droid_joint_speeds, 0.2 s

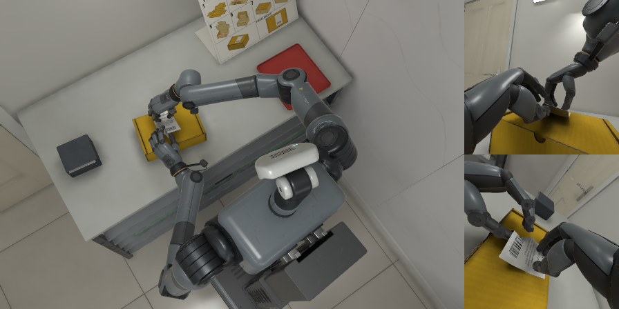R joints 57 33 -74 77 79 -35 -18, 614 13 98, 3 5 -100, 40 92 5, 21, tips 16 27 124, 25 65 124, 6 65 124, -14 66 121. L joints 0 22 -45 99 89 44 -34, 549 47 121, 81 -44 -39, -57 -47 -67, 19, tips 18 -29 123, 25 -64 125, 6 -64 124, -14 -64 121. Torso joints 778. Base. Camera -35 257 1572, 24 -23 -94, -61 -79 4

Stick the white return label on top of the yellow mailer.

[0.00, 0.00, 0.00, 0.00, 0.00, 0.00, 0.00, 0.78, 0.000, 0.000, 0.000, 0.000, 0.000, 0.000, 0.000, 0.000, 0.000, 0.000, 0.000, 0.000, 0.00, 0.00, 0.00, 0.00, 0.00, 0.00, 0.00, 0.73, -0.001, 0.005, 0.001, 0.000, 0.000, 0.000, 0.000, 0.000, 0.000, 0.000, 0.000, 0.000, 0.000, 0.000, 0.000, 0.00]
